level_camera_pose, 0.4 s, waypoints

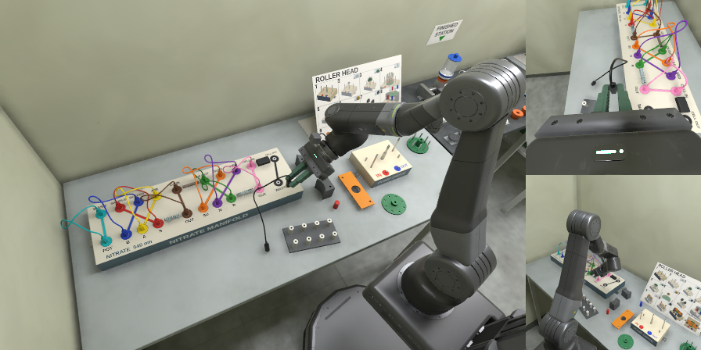R 128 798 584, -69 65 -31, -41 0 91, 14. Base. Camera 1009, 4 80 60, 100 -5 0
R532700396431565469459500591014 B500500500

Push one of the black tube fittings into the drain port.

R529715416431565469459500591000
